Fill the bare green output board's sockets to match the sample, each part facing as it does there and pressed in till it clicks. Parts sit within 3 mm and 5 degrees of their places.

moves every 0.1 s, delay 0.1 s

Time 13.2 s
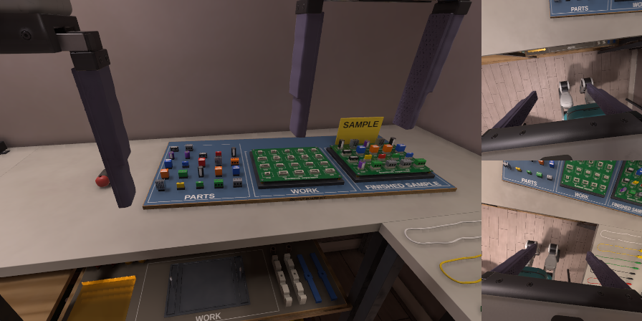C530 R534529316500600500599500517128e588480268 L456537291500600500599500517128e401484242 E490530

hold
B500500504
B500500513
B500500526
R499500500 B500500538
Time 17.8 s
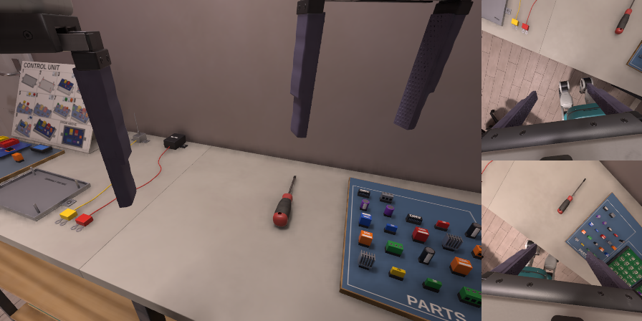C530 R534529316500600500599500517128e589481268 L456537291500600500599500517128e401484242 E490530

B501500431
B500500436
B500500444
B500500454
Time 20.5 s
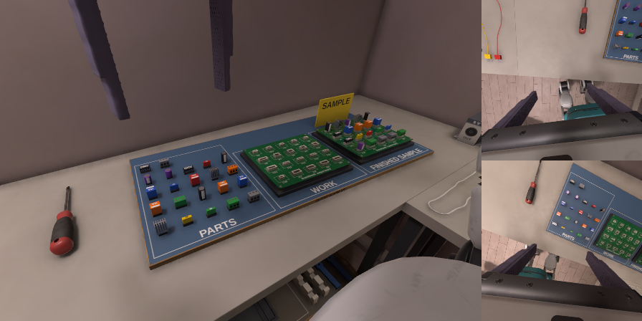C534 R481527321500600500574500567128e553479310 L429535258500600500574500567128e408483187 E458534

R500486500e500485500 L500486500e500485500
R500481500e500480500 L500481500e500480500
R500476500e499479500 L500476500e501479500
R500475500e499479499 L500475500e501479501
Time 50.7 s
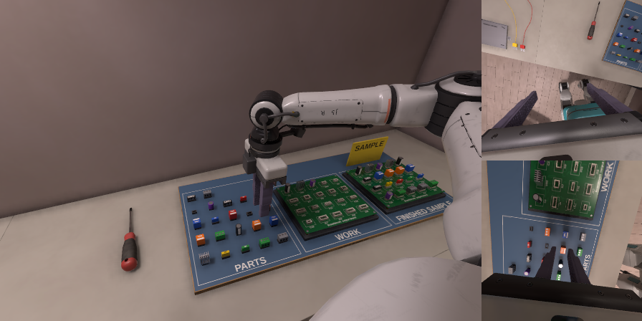C534 R508612353500600501531501405031e580534335 L429536258500600500574500567128e408483187 E458534

R457508466e462489513
R457509466
R460510467
R463509470
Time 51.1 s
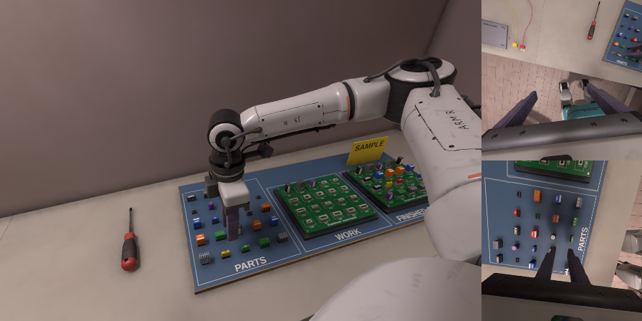C534 R490616338500600500531500405031e562530340 L429535258500600500574500567128e408483187 E458534

R470508476
R478506483
R487503490
R495501496
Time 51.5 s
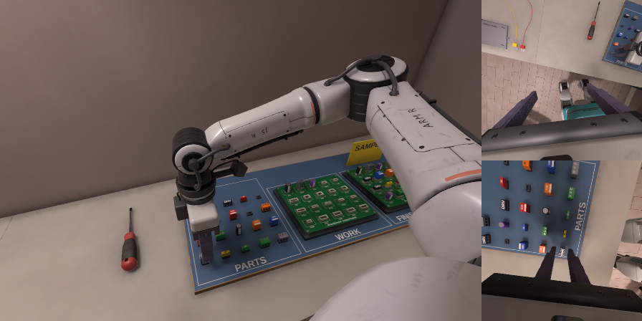C534 R480619329500600500531500405031e551530341 L429535258500600500574500567128e408483187 E458534

R499500499
R500500500
hold
R500504501e499499500
R500512501e495501500
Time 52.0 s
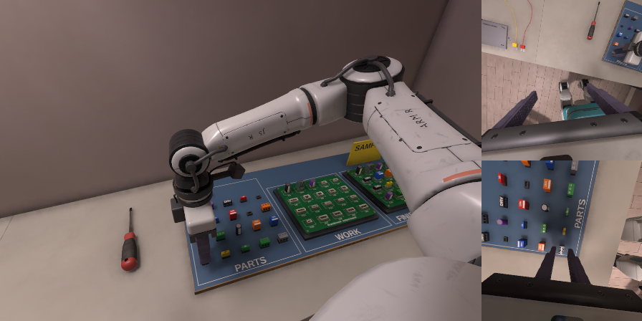C534 R479619329500600500531500405031e550530341 L429535258500600500574500567128e408483187 E458534

R500516500
R501515500
R500509500
R500504500
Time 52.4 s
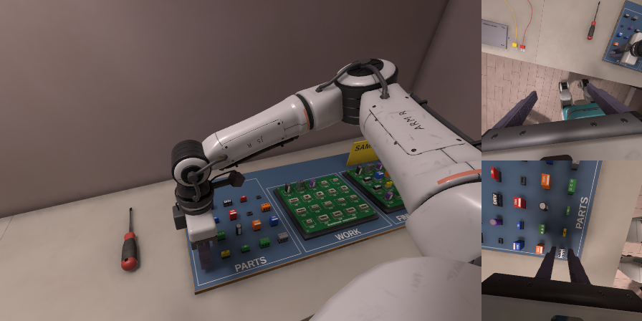C534 R479625329500600500531500405031e549532342 L429536258500600500574500567128e408483187 E458534

hold
hold
R500500500500500500470
hold
hold
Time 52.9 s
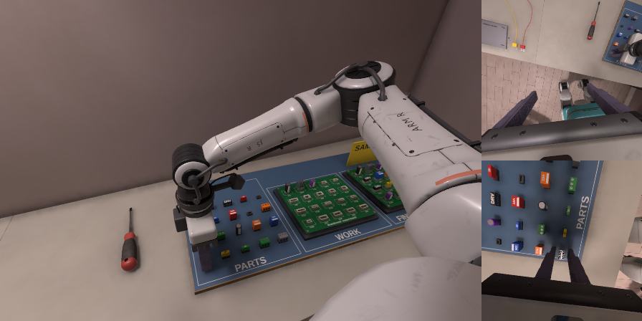C534 R479626329500600500531500405020e549532342 L429535258500600500574500567128e408483187 E458534

hold
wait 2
R500496500
R500490500
R503483502
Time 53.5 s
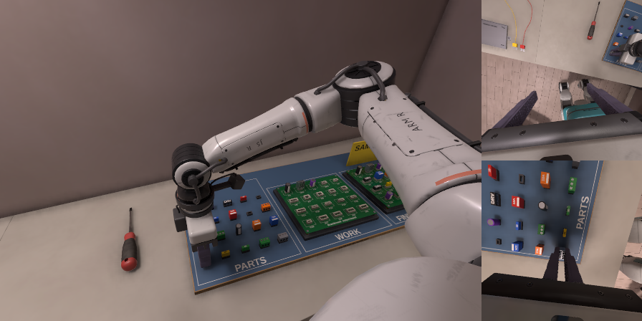C534 R479625329500600500531500405013e549531342 L429536258500600500574500567128e408483187 E458534

R507475505
R515475511
R525484518
R534491525
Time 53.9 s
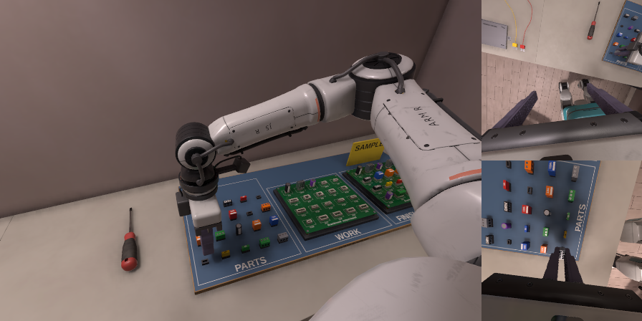C534 R484615333499600500531501405013e559529341 L429536258500600500574500567128e408483187 E458534

R540492530
R542491532e541504489
R543492533e538504487
R544493533
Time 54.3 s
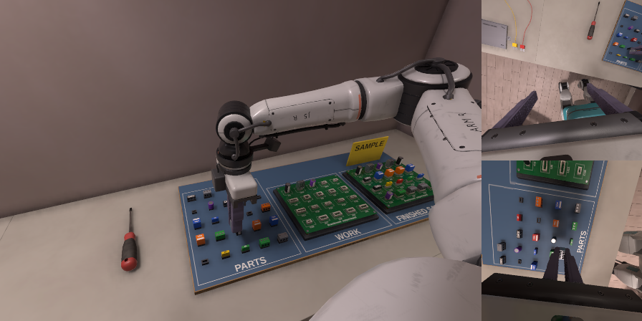C534 R502611346499600500531500405013e578532336 L429536258500600500574500567128e408483187 E458534

R543494532
R543495532
R543496532
R543498533
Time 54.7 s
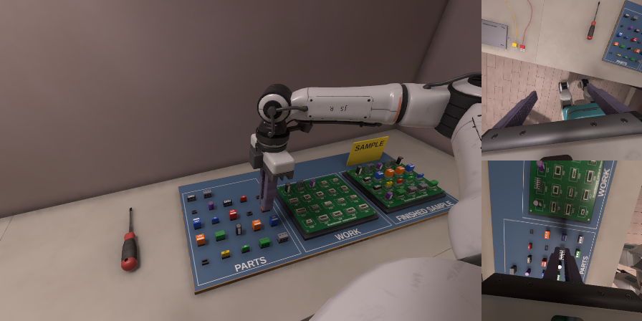C534 R521609360499600500531500405013e591536329 L429536258500600500574500567128e408483187 E458534

R543499533
R543500532
R543501532
R544503533
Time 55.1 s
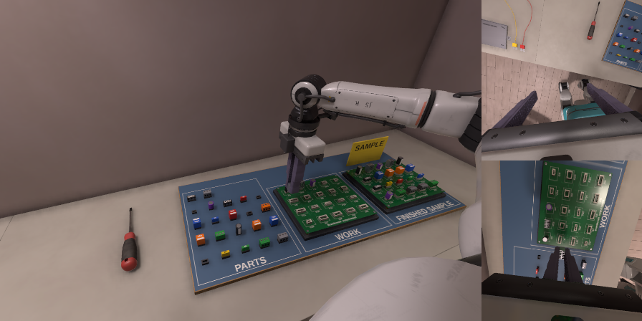C534 R540608375499600500531500405013e597540324 L429536258500600500574500567128e408483187 E458534

R543504533
R541504531
R537503528
R530503523
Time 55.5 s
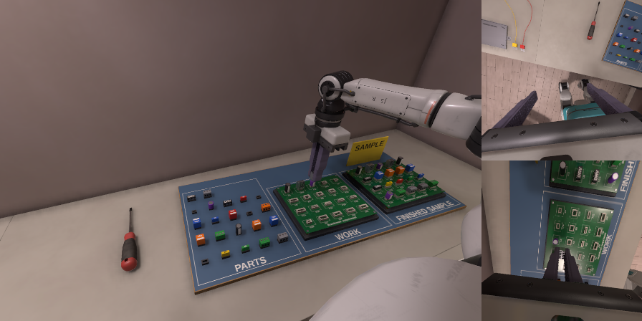C534 R559610388499600499531500405013e598540324 L429536258500600500574500567128e408483187 E458534

R521502517
R512501511
hold
R500500501
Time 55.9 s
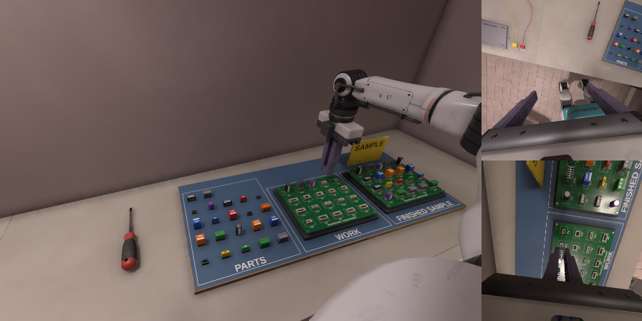C534 R568611395500600500531500405013e596540325 L429536258500600500574500567128e408483187 E458534

hold
hold
R500510499
R500520499
